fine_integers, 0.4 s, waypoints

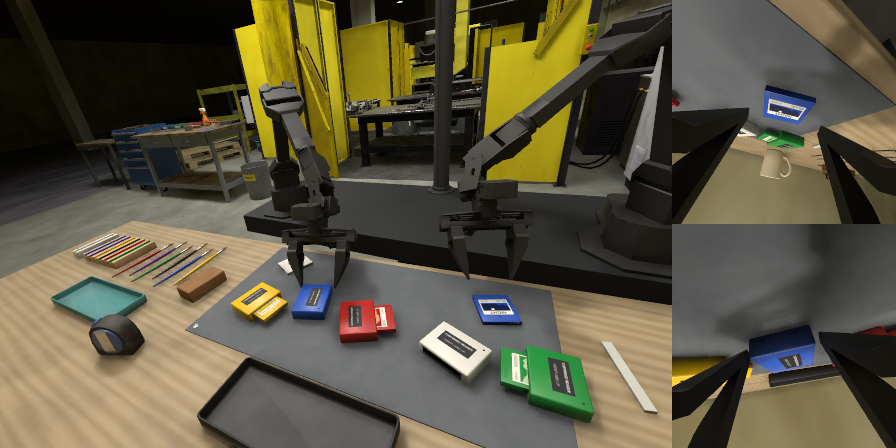R 454 -76 878, 61 22 -76, -35 94 0, 66. L 345 215 902, 60 24 -77, -38 92 -1, 66. Camera 830 245 1232, -74 -51 -43, -51 85 -13
45367,-7645,87835,-4319,24075,1565,6583,34498,21493,90227,-4818,24020,1672,6600

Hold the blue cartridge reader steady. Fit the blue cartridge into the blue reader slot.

45366,-7648,87825,-4306,24084,1561,6583,34674,21476,89872,-4858,24011,1686,6600
